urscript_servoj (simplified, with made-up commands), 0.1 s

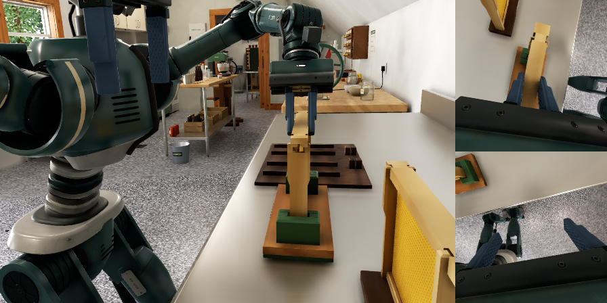R joints 163 72 -124 113 -56 116 -137, 298 -353 1206, -1 1 -100, -1 -100 -1, 110. L joints 118 17 -108 89 -50 55 -29, 458 -67 1094, 1 -49 -87, -100 0 -1, 24. Torso joints 394. Base. Camera 478 -732 1224, -22 94 -25, 98 21 -4
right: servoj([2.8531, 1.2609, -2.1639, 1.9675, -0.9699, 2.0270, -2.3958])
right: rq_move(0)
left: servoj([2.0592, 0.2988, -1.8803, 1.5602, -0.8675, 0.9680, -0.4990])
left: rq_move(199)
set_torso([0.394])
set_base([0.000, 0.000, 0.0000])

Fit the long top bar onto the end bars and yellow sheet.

left: servoj([2.0508, 0.3002, -1.8867, 1.5681, -0.8766, 0.9562, -0.4972])
left: rq_move(222)
set_base([0.000, 0.000, 0.0001])
